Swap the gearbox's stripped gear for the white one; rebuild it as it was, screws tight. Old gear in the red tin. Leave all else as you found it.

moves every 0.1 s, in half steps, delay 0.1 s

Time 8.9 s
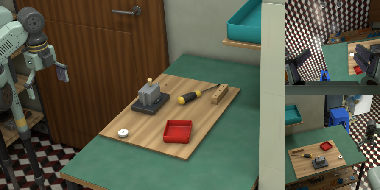C531 R401691585500600500565500576120e329674552

hold
R500496500
R500482500e500482500
R500466500e500466500
R500452500e501454502
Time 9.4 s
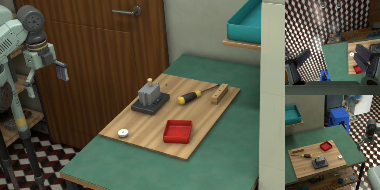C531 R401689585500600500565500576120e329673552

R500450500e502454503
R500452500e503456501
R500456500e502456499
R500456500e500456500
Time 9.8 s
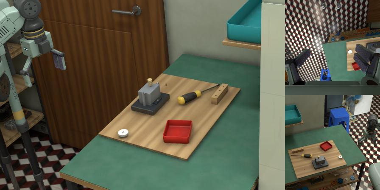C531 R401679585500600500565500576120e329663552

R500458500e500458500
R500460500e500460500
R500466500e499462498
R500480500e496472497
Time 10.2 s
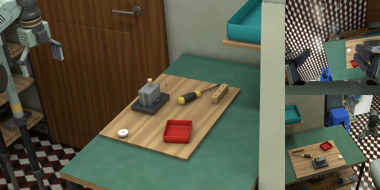C531 R401670585500600500565500576120e329654552

hold
hold
hold
hold
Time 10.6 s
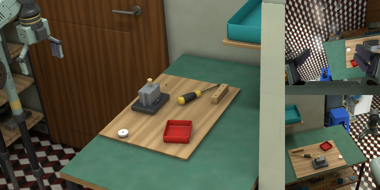C531 R401669585500600500565500576120e329651552

hold
B500501500
B501505502
B502511504
B503517505
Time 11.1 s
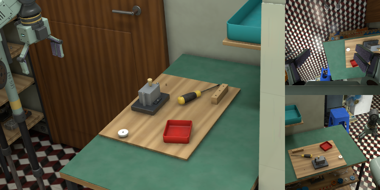C531 R402668586500600500564500576120e330651552

B504522506
B505526508
B505530510
B506534511
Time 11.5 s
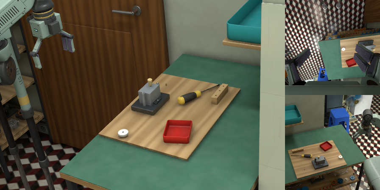C531 R411668595500600500563500578120e338651559

B506538512
B507540512
B507543513
B507544514
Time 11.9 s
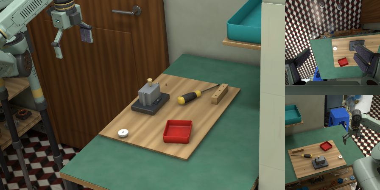C531 R426668609500600500560500580120e354651570

B507544514
B508544514
B508543514
B507543514
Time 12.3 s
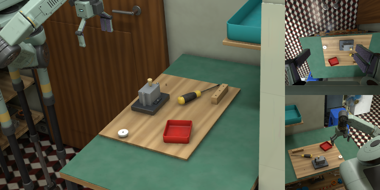C531 R442668627500600500557500582120e372651585

B506540513
B506537512
B506534511
B506531509
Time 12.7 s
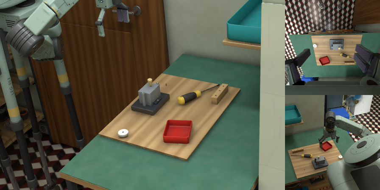C531 R456668644500600500554500584120e388651599

B505527508
B504521507
B503516505
B502510503
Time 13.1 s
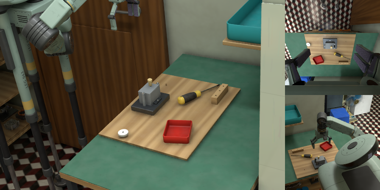C531 R465668654500600500552500586120e399651609

B501505502
hold
hold
R503502498500512500460
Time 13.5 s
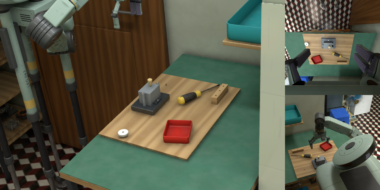C531 R467668656500600500551500586120e402651612

R510506497500526500460
R514510497500542500460
R520514496500556500460
R524516494500570500460
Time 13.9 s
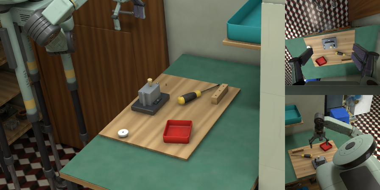C531 R469670656500600500569500572105e400649613

R527516494500576500460e499484510
R528518493499582498460e515502498
R528518493499582498500e519506497
R528518493500580500500e519510497
